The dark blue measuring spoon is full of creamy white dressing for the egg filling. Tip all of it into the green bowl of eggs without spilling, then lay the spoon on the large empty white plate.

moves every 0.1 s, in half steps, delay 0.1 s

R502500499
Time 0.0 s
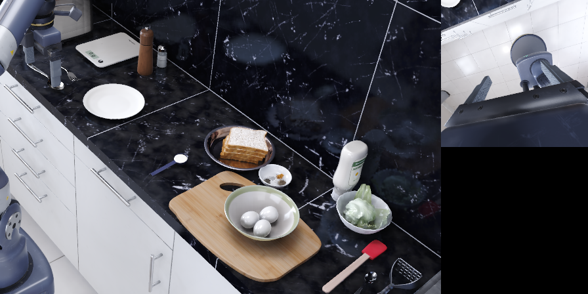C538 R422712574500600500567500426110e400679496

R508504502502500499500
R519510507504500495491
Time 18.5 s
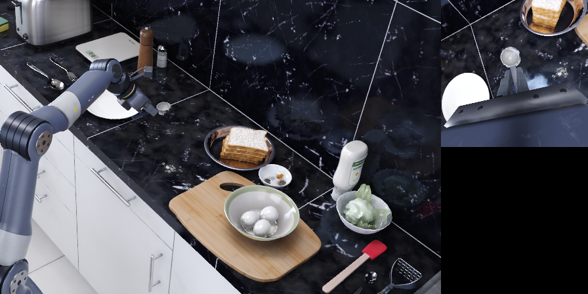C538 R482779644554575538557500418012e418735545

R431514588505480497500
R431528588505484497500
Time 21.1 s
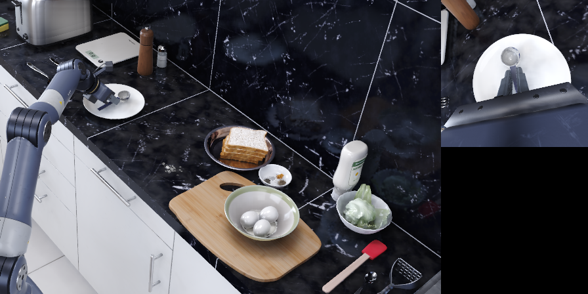C538 R452803683549572549570500429020e412751570

hold
hold
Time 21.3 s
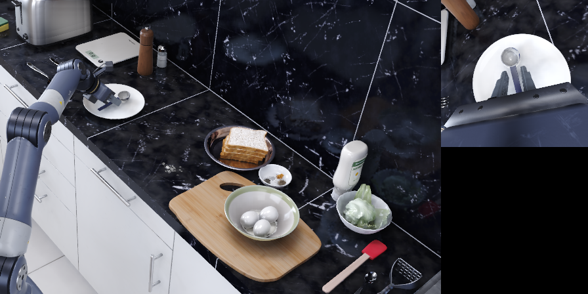C538 R452804683549572549570500429031e412751570

hold
R498492497
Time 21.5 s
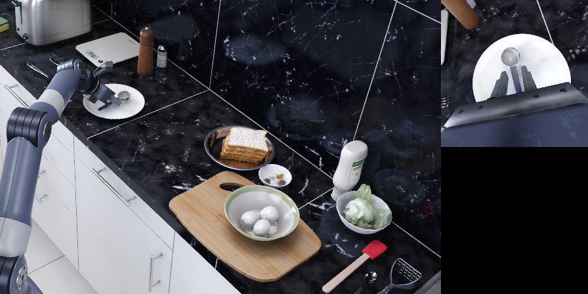C538 R452804683549572549570500429031e412751570

R497484495
R490470488502500499510
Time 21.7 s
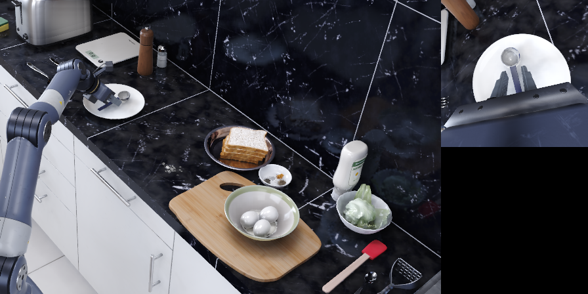C538 R452803683549572549570500429031e412751570

R477456477
R463442462500500500522
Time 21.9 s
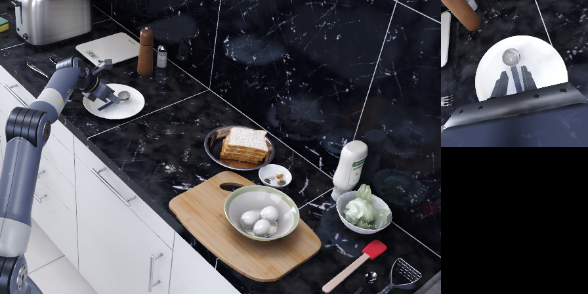C538 R451799681550571549570500429037e411748567

R452434448
R447432444500500500518
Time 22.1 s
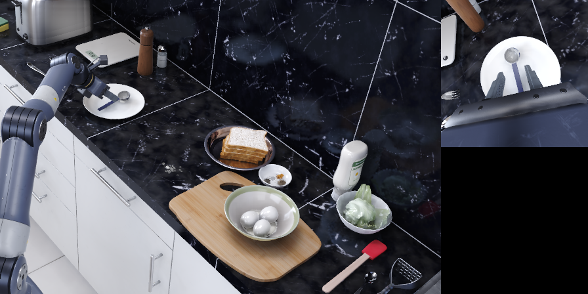C538 R446793677550571550571500429054e408743561

R448436446
R458446454498502501514
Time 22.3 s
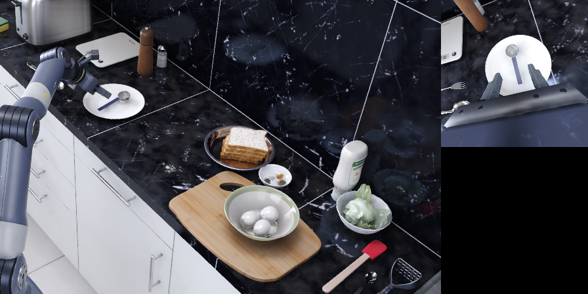C538 R442787672550571550571500429063e407741558

R471462467
R483478482500500500500
